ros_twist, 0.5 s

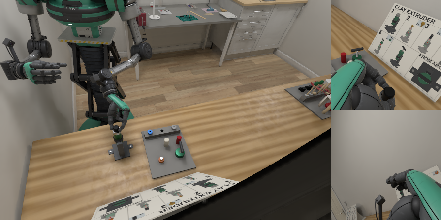R 433 48 353, -27 96 -6, 86 27 43, 96, tips 15 -12 123, 21 106 124, 4 106 125, -13 107 122, -28 104 102. L 561 249 163, 75 -15 -65, -20 -98 1, 8, tips 15 -32 124, 15 -65 125, 7 -45 63, -10 -43 56, -22 -41 51. Camera 995 408 737, -69 5 -73, 1 100 7

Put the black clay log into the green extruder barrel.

right_twist: {linear: {x: 0.000, y: 0.000, z: 0.000}, angular: {x: 0.00, y: 0.00, z: 0.00}}
right_gripper: {position: 0.096}
right_thumb: {thumb_x: 0.000, thumb_y: 0.000, thumb_z: 0.000}
right_index: {index_x: 0.000, index_y: 0.000, index_z: 0.000}
right_middle: {middle_x: 0.000, middle_y: 0.000, middle_z: 0.000}
right_ring: {ring_x: 0.000, ring_y: 0.000, ring_z: 0.000}
right_little: {little_x: 0.000, little_y: 0.000, little_z: 0.000}
left_twist: {linear: {x: 0.000, y: 0.000, z: 0.003}, angular: {x: 0.01, y: -0.01, z: 0.07}}
left_gripper: {position: 0.011}
left_thumb: {thumb_x: -0.002, thumb_y: 0.030, thumb_z: 0.009}
left_index: {index_x: -0.004, index_y: -0.030, index_z: 0.007}
left_middle: {middle_x: 0.000, middle_y: 0.000, middle_z: 0.000}
left_ring: {ring_x: 0.000, ring_y: 0.000, ring_z: 0.000}
left_little: {little_x: 0.000, little_y: 0.000, little_z: 0.000}
